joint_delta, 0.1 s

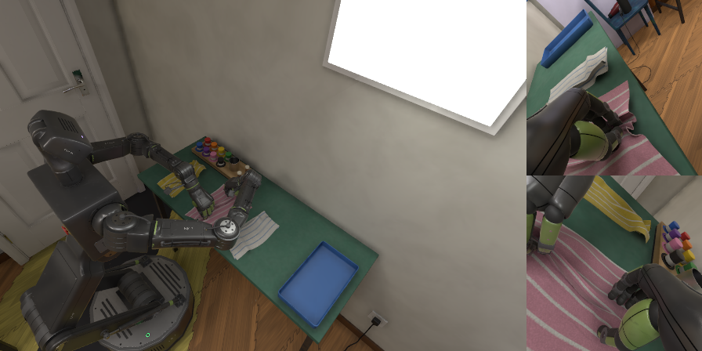R joints 71 40 -76 71 110 -70 -68, 533 -178 15, 0 1 -100, -1 100 1, 38, tips 15 20 125, 21 73 126, 4 73 125, -12 73 122, -27 76 109. L joints 70 8 -86 95 72 -54 -3, 367 -160 17, 1 -2 -100, -2 100 -2, 0, tips 19 -52 119, 22 -63 127, 4 -52 124, -12 -50 121, -28 -53 109. Torso joints 334. Base. Camera -48 -836 1076, 53 44 -72, 67 -74 5

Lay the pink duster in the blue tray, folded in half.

R495498500496499503495499t499500499i500500499m500500500r500501500l500500500 L499500499498501500498500t498493497i499518494m501505497r500500500l500500500 B500500500
